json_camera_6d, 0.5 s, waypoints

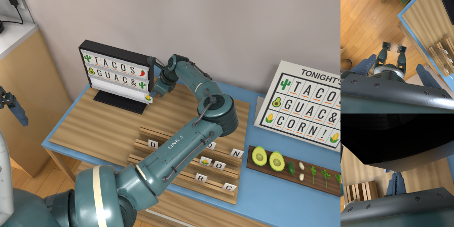R -71 -82 938, -48 41 77, 31 -75 59, 1. L -398 28 515, -6 60 80, 95 -21 23, 110. Base. Camera 832, 7 -60 -80
{"right": {"position": [-0.071, -0.082, 0.938], "rotation": [-0.819, -0.522, -0.237, 0.308, -0.749, 0.587], "gripper": 0.001}, "left": {"position": [-0.398, 0.028, 0.515], "rotation": [-0.303, -0.772, 0.558, 0.951, -0.205, 0.231], "gripper": 0.110}, "base": [0.000, 0.000, 0.000]}

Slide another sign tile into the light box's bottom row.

{"right": {"position": [-0.066, -0.078, 0.940], "rotation": [-0.814, -0.527, -0.245, 0.308, -0.748, 0.588], "gripper": 0.016}, "left": {"position": [-0.398, 0.028, 0.515], "rotation": [-0.302, -0.772, 0.559, 0.951, -0.205, 0.231], "gripper": 0.110}, "base": [0.000, 0.000, 0.000]}
